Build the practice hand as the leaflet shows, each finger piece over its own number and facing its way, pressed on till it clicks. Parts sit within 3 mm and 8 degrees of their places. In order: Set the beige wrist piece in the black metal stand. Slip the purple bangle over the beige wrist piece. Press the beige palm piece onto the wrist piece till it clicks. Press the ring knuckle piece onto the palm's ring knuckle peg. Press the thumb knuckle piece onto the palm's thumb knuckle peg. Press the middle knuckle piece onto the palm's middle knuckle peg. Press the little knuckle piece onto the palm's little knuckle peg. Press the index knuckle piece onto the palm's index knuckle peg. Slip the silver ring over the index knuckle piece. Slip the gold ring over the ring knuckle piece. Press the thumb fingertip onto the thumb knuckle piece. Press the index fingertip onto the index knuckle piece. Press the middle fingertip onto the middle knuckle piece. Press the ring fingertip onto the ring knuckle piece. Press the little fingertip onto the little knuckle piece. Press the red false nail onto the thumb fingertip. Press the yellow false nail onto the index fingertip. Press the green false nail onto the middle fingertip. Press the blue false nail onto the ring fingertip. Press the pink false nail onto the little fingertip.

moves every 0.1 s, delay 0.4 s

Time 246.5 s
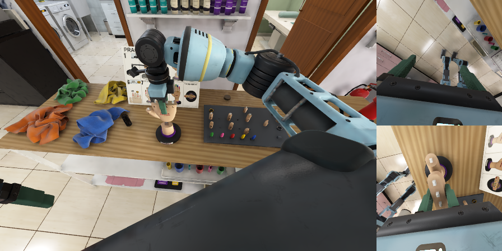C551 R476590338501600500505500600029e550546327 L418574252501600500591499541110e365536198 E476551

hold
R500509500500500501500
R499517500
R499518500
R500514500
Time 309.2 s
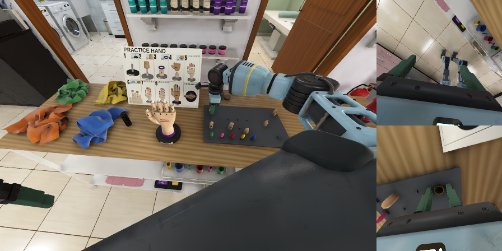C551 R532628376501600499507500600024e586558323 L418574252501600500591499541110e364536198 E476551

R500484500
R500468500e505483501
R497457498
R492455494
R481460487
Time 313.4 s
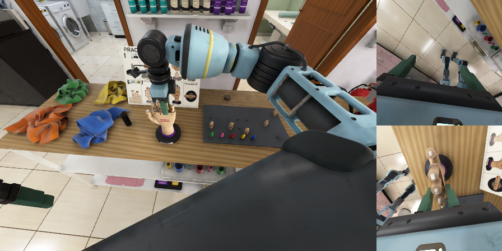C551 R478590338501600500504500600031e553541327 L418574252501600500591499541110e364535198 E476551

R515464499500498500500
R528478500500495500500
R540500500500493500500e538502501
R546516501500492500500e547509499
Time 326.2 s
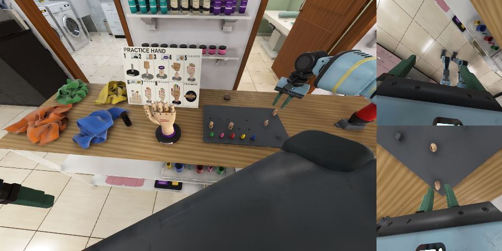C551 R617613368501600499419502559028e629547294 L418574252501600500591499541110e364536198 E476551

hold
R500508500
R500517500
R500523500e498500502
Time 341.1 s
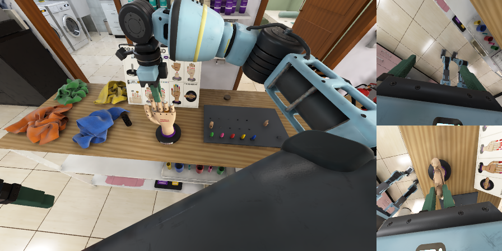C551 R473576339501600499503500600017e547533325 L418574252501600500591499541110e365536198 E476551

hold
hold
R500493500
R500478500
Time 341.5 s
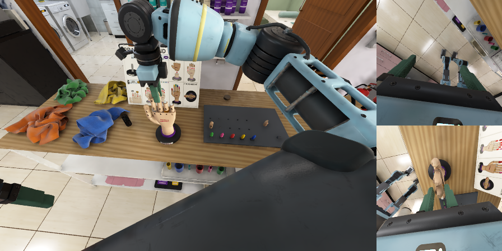C551 R473575339501600500503500600027e547533326 L418574252501600500591499541110e364536198 E476551

R506470501
R515473502e512482499
R525490504500501500500e525484501
R532514505e533500504
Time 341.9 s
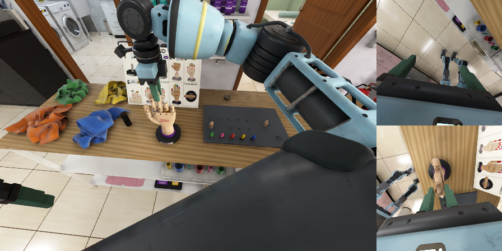C551 R473571339501600500503500600025e546531325 L418574252501600500591499541110e364536198 E476551

R535530506e538514505
R535534506e539517503
R535533506500501500500
R536535505
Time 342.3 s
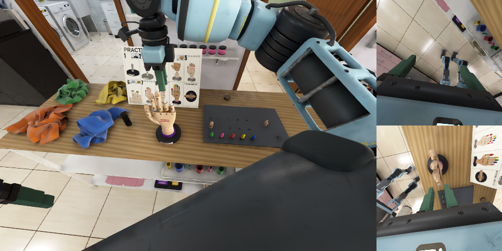C551 R483567340501600500504500600025e556526326 L418574252501600500591499541110e364535198 E476551

R536535505499501500503
R535533506
R535533506500501500500
R535533505
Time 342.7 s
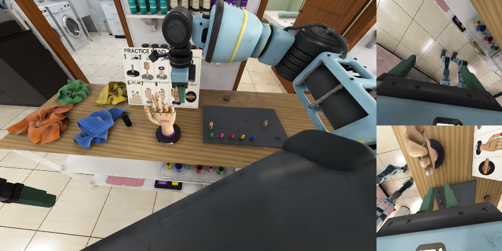C551 R498583343501600500505500600025e573535327 L418575252501600500591499541110e364536198 E476551

R535533505e530511491
R535534506500501500500
R530532505
R522528504
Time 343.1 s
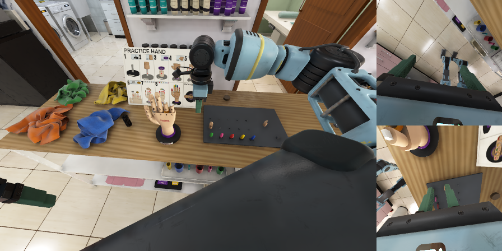C551 R514598345501600499506501600028e588543324 L418575252501600500591499541110e364536198 E476551

R512521502
R504509501
R501502500
hold
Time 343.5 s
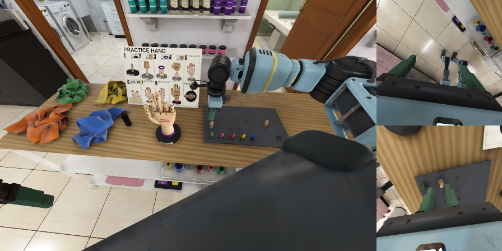C551 R527611347501600499507501600028e598547319 L418574252501600500591499541110e364535198 E476551

hold
R500509500500501500500
R500518500
R500523500
R500523500
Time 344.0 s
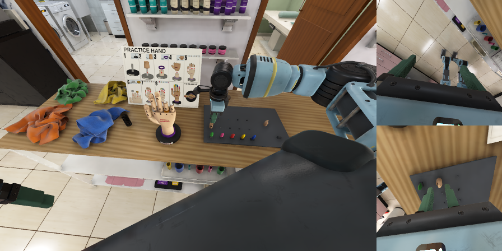C551 R529614347501600499507501600028e599548319 L418574252501600500591499541110e364536198 E476551

R500517500
R500510499
Re498498501
R500501500
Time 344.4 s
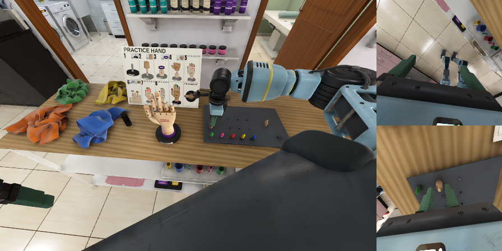C551 R529622347501600499508501600028e598552319 L418574252501600500591499541110e364536198 E476551

hold
R500500500500501500472
hold
hold
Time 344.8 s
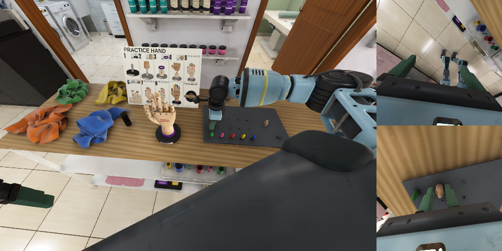C551 R529626347501600499508501600028e598552319 L418574252501600500591499541110e364536198 E476551

hold
hold
hold
R500485500
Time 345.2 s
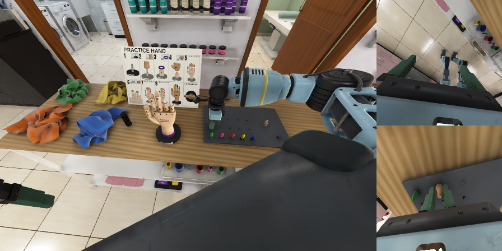C551 R529626347501600499509501600017e598552319 L418574252501600500591499541110e364536198 E476551

R497468500
R489459498
R479458496500499500500
R471459495e478482510
R466462494500499499500
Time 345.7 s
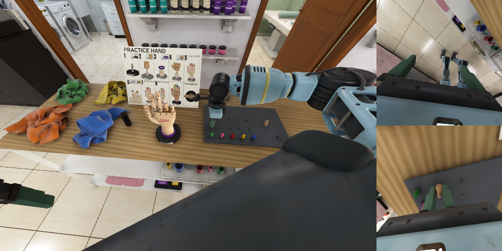C551 R528619347501600500509500600016e598550319 L418574252501600500591499541110e364536198 E476551

R465463493
R465463493
R465463494500499500500
R464463494
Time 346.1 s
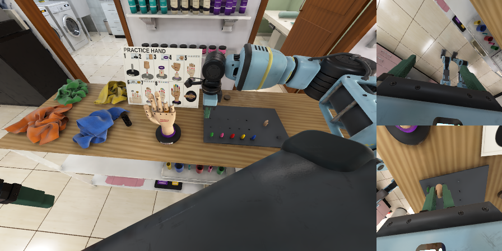C551 R516601345501600500507500600016e589543323 L418574252501600500591499541110e364536198 E476551

R464463494500499500500e465478503
R465463493
R465463493500499500500
R466465494
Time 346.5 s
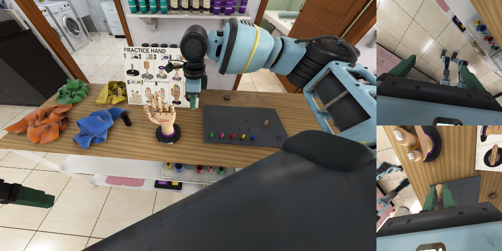C551 R502586343501600500507500600016e579538326 L418574252501600500591499541110e364536198 E476551

R470473495
R476483496
R488493498
R497497500
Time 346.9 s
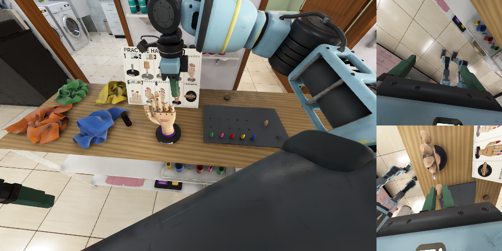C551 R485568340502600499505501600016e558527326 L418574252501600500591499541110e364536198 E476551

R500500500
hold
R500502500
R500510500
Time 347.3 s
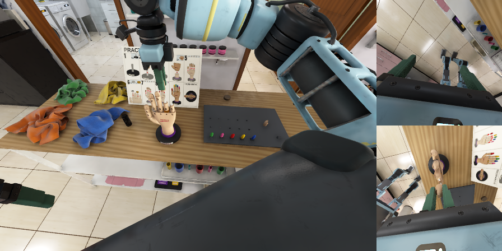C551 R478563339501600500505500600016e552524325 L418574252501600500591499541110e364536198 E476551

R500520500
R500525500e505509502
R500525500
R500517500
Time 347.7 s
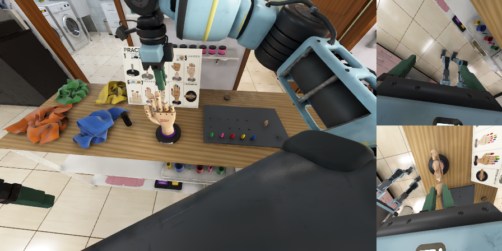C551 R478565338501600500505500600016e552525325 L418574252501600500591499541110e364536198 E476551

R501511500
R500506500
R500508500
R501510500
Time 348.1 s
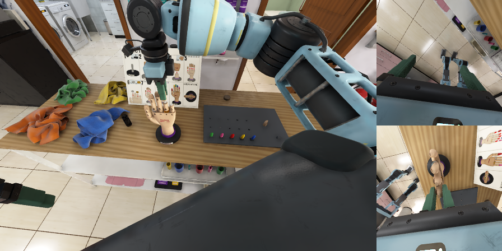C551 R478575338501600500505500600016e553530326 L418574252501600500591499541110e364536198 E476551

R501511500
hold
hold
R501502499
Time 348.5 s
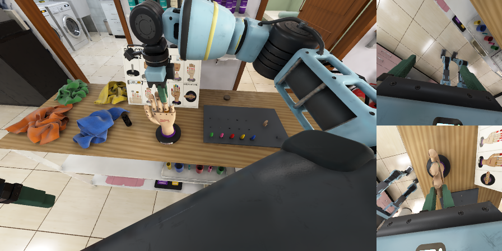C551 R478577339501600500505500600016e553530326 L418574252501600500591499541110e364536198 E476551

R501499499
R501498499
hold
hold
R500498500500500500510
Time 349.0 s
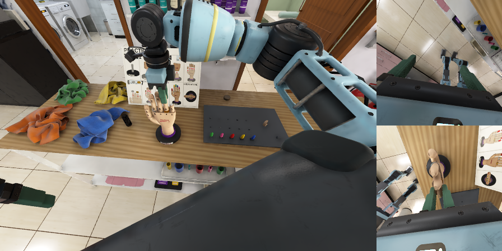C551 R478577339501600500505500600016e554531326 L418574252501600500591499541110e364536198 E476551

R500498499500500500509
hold
hold
R500491501
R501476501
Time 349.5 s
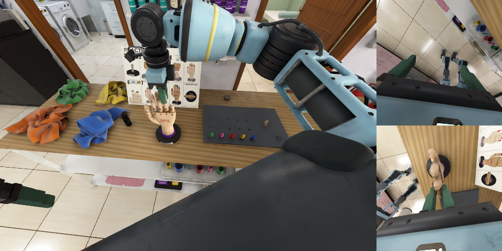C551 R478577339501600500505500600025e554531326 L418574252501600500591499541110e364536198 E476551

R510470501500497500500
R526477502500493500500e522489500
R540492504500490500500e537497501
R547508506500488500500e544508501
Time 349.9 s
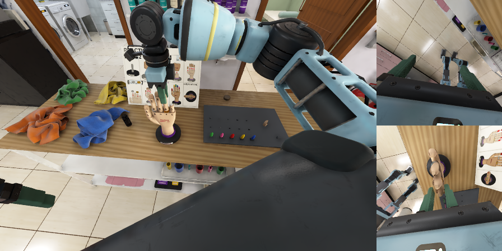C551 R478574338501600500505500600025e553529326 L418574252501600500591499541110e364536198 E476551

R549517505499488500500e546513499
R549520505499488500500e546515496
R548520505500487500500e547513492
R548521505500487499500e545511489
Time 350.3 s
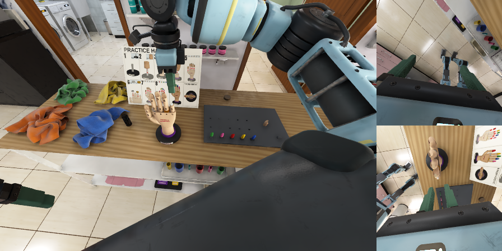C551 R491566340501600500494500600025e568527326 L418574252501600500591499541110e364536198 E476551

R549520505500488499500
R549519505500488500500
R548519505499487500500
R548519505500487500500
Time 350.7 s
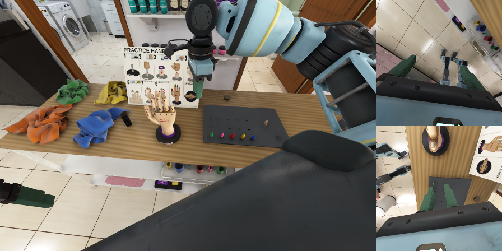C551 R513575342500600500474500597025e589533323 L418574252501600500591499541110e364536198 E476551

R548519505500488500500
R549520505500488500500
R549520505500487500500
R548519505500487499500
